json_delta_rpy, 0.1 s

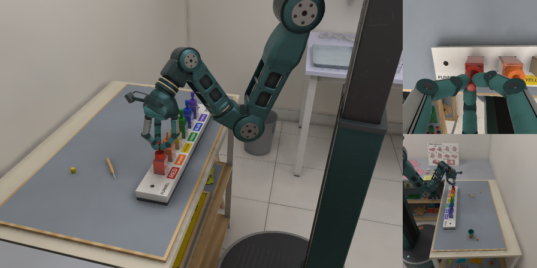R 383 208 139, 7 13 -99, -44 -89 -15, 5, tips 0 -9 151, 11 6 151, -9 5 150. Base. Camera -29 949 706, 30 -79 -54, -93 -36 -1

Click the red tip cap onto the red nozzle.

{"arm": {"position": {"x": 0.0, "y": 0.0, "z": 1.0}, "grip": 0.14}}
